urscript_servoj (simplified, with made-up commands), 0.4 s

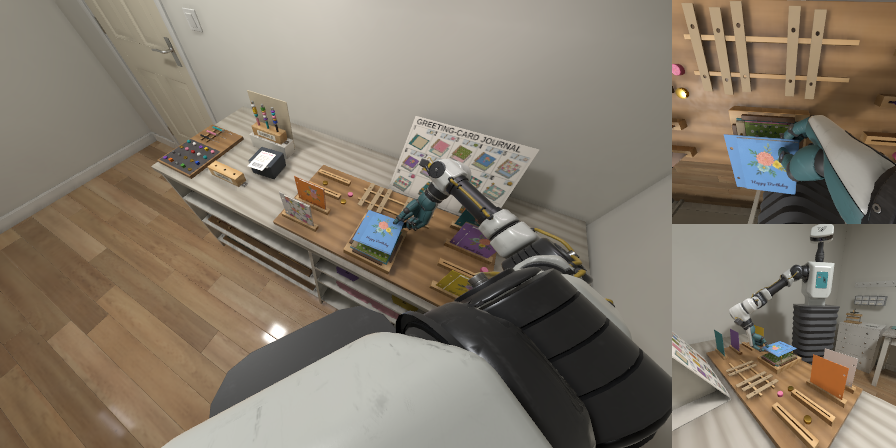R joints 1 54 89 85 -90 90, 364 -397 121, 2 93 -37, -1 -37 -93, 0, tips 19 56 116, 24 69 126, 7 68 126, -10 40 66, -21 39 59. Torso joints 441. Base. Head -25 55. Camera 56 -37 733, 52 -24 -82, -42 -91 0
servoj([0.0205, 0.9495, 1.5449, 1.4877, -1.5743, 1.5738])
rq_move(255)
set_thumb([0.019, 0.056, 0.116])
set_index([0.024, 0.069, 0.126])
set_middle([0.007, 0.068, 0.126])
set_ring([-0.010, 0.040, 0.066])
set_little([-0.021, 0.039, 0.059])
set_torso([0.441])
set_base([0.000, 0.000, 0.0000])
set_head([-0.4376, 0.9602])

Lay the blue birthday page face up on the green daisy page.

servoj([-0.0104, 0.9593, 1.5704, 1.4833, -1.5413, 1.6127])
set_thumb([0.020, 0.066, 0.111])
set_index([0.024, 0.063, 0.125])
set_middle([0.006, 0.065, 0.125])
set_little([-0.021, 0.039, 0.060])
set_base([0.000, 0.000, 0.0004])
